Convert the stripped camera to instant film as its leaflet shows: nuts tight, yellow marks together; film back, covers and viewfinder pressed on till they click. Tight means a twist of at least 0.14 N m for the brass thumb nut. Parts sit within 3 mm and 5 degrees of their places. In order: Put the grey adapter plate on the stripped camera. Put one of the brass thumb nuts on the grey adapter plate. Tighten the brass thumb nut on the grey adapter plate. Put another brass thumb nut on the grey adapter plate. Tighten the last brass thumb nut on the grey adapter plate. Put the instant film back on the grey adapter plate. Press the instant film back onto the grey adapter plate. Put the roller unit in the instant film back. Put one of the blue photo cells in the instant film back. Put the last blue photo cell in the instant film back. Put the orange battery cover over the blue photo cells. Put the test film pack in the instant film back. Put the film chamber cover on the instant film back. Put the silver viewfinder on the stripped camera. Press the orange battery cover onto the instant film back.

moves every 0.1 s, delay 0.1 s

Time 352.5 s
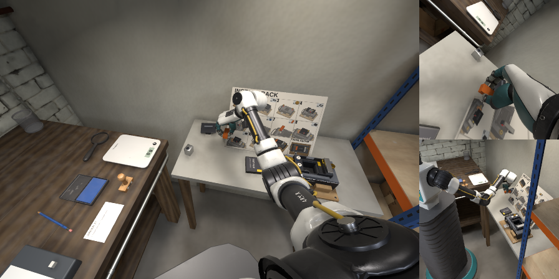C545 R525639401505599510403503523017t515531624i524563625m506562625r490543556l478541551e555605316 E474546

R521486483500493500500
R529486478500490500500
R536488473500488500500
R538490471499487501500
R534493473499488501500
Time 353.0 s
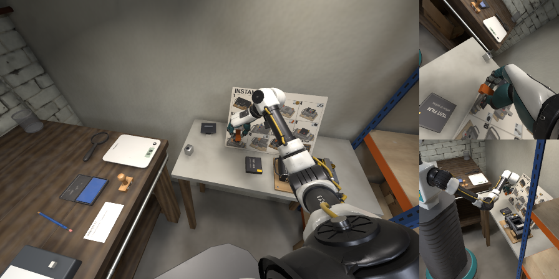C545 R539633390504599511400503507017t515531624i524563625m506562625r490543556l478541551e573603312 E474546

R528496478499490500500
R521498483500492500500
R512498489500495500500
R505499495
hold
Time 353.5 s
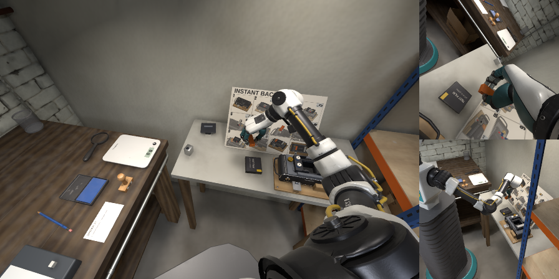C545 R550632382502599511400503492017t515531624i524563625m506562625r490543556l478541551e591595306 E474546

R499499499499500500500
hold
hold
B500500496
B500500482
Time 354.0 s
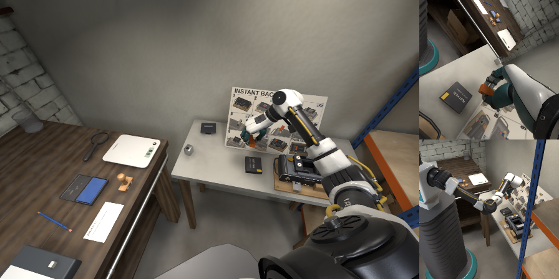C545 R550632382502599510400502492017t515531624i524563625m506562625r490543556l478541551e591595306 E474546

R500498499 B500499464
B500499448
B499499440
B499500439
B500500443
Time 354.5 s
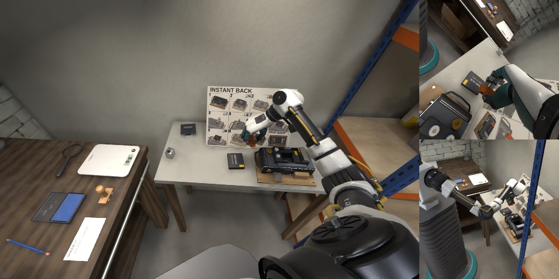C545 R550632382502599510400502492017t515531624i524563625m506562625r490543556l478541551e589595308 E474546

Rt501526490i498485495 B500500456
B500499473
hold
hold
hold
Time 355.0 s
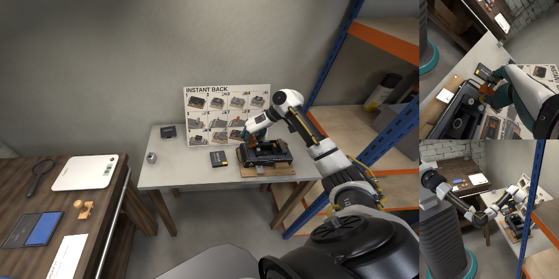C545 R550632382501599510400502492017t514531624i524562625m506563625r490543556l478541551e591595306 E474546

hold
hold
hold
R506498498
R513498498501500501500
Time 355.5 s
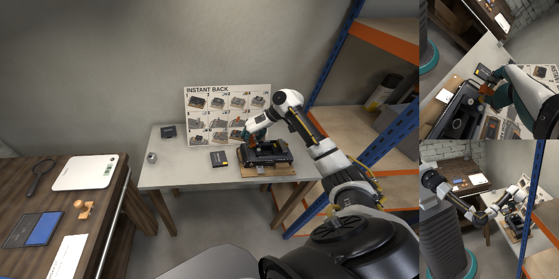C545 R550632382501599510400502492017t513531624i524562625m506563625r490543556l478541551e591595306 E474546

R517499497
R515499497501500501500
R512503497t504526490m500486494
R509506498
R505509499
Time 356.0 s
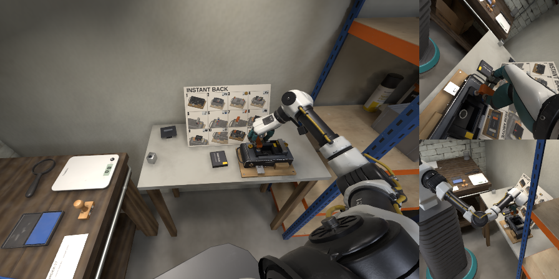C545 R558633381500599511400501492017t514531624i524562625m506563625r490543556l478541551e597590304 E474546

R501509499
R499506499
R499502499
hold
hold
R499499499501503502500
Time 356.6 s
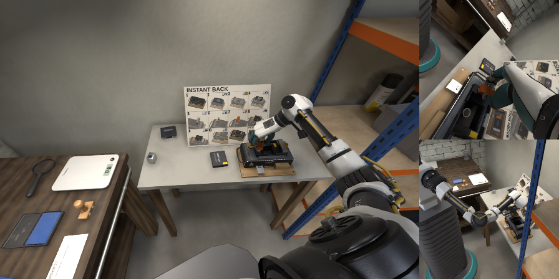C545 R559637381500599511400501492017t514531624i524562625m507563625r490543556l478541551e597591303 E474546

R499500499501506504500
R500501498501505503500
R500501498
R499502499
R498503500
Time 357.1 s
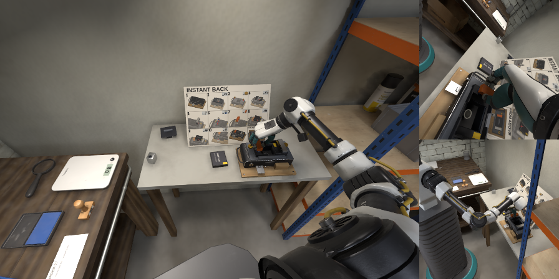C545 R559638381497599512400498498017t514531624i524562625m507563625r490543556l478541551e600590301 E474546

R499502499
R500501499
hold
Rt505526490i497485494
hold
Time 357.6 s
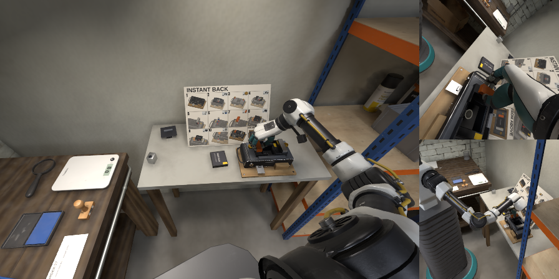C545 R559640381497599512400497498017t514531624i524562625m507563625r490543556l478541551e599591301 E474546

hold
hold
R499500499
R499503499
R499503499
